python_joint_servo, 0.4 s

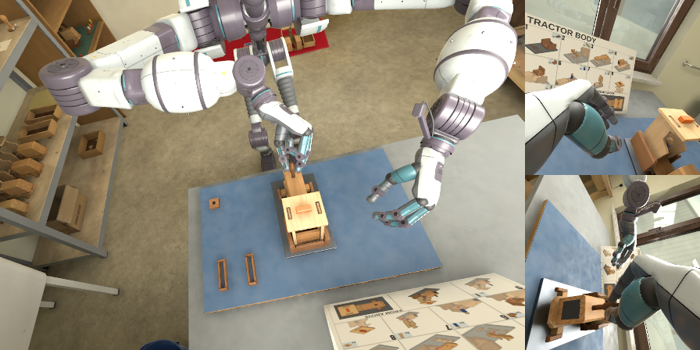R joints 145 41 -101 131 40 -65 38, 704 -2 172, 62 -22 -75, 51 84 17, 1, tips 21 43 153, 24 72 155, 9 56 78. L joints 140 59 -108 99 109 -24 48, 855 172 150, 1 -77 -64, -100 -1 0, 23, tips 21 -36 153, 30 -80 155, 6 -80 155. Torso joints 270. Base. Camera 1094 -40 771, -54 -6 -84, 15 97 -17
right.servo_j([2.530, 0.711, -1.769, 2.283, 0.702, -1.129, 0.662])
right.gripper.move(0.001)
right.move_thumb(0.021, 0.043, 0.153)
right.move_index(0.024, 0.072, 0.155)
right.move_middle(0.009, 0.056, 0.078)
left.servo_j([2.442, 1.024, -1.883, 1.729, 1.908, -0.417, 0.840])
left.gripper.move(0.023)
left.move_thumb(0.021, -0.036, 0.153)
left.move_index(0.030, -0.080, 0.155)
left.move_middle(0.006, -0.080, 0.155)
torso.move(0.270)
base.move(0.000, 0.000, 0.000)

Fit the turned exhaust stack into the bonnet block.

right.servo_j([2.498, 0.710, -1.777, 2.288, 0.659, -1.135, 0.674])
right.gripper.move(0.000)
right.move_thumb(0.025, 0.058, 0.149)
right.move_index(0.027, 0.059, 0.150)
left.servo_j([2.441, 1.025, -1.883, 1.728, 1.909, -0.417, 0.838])
left.move_index(0.030, -0.079, 0.155)
left.move_middle(0.006, -0.080, 0.154)
